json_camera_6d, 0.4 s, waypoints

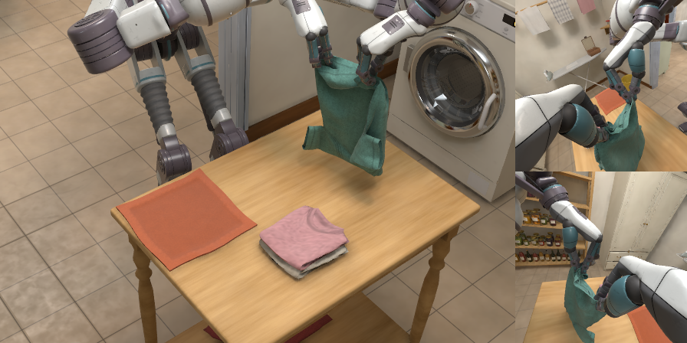R 154 -265 1696, 31 68 66, 13 66 -74, 0, tips 20 52 153, 30 63 155, 4 59 153. L 251 -222 1646, -12 63 76, 88 -29 38, 0, tips 22 -47 154, 30 -65 156, 4 -59 153. Base. Camera 2073, 3 -75 -66
{"right": {"position": [0.154, -0.265, 1.696], "rotation": [0.942, -0.317, -0.112, 0.134, 0.658, -0.741], "gripper": 0.000, "thumb": [0.020, 0.052, 0.153], "index": [0.030, 0.063, 0.155], "middle": [0.004, 0.059, 0.153]}, "left": {"position": [0.251, -0.222, 1.646], "rotation": [-0.460, -0.718, 0.522, 0.880, -0.289, 0.377], "gripper": 0.000, "thumb": [0.022, -0.047, 0.154], "index": [0.030, -0.065, 0.156], "middle": [0.004, -0.059, 0.153]}, "base": [0.000, 0.000, 0.000]}

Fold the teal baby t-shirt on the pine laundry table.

{"right": {"position": [0.111, -0.263, 1.691], "rotation": [0.944, -0.304, -0.129, 0.111, 0.658, -0.745], "gripper": 0.000, "thumb": [0.026, 0.090, 0.134], "index": [0.028, 0.036, 0.141], "middle": [0.007, 0.049, 0.148]}, "left": {"position": [0.207, -0.218, 1.639], "rotation": [-0.459, -0.719, 0.522, 0.880, -0.287, 0.378], "gripper": 0.000, "thumb": [0.027, -0.089, 0.135], "index": [0.028, -0.035, 0.142], "middle": [0.007, -0.049, 0.147]}, "base": [0.000, 0.000, 0.000]}
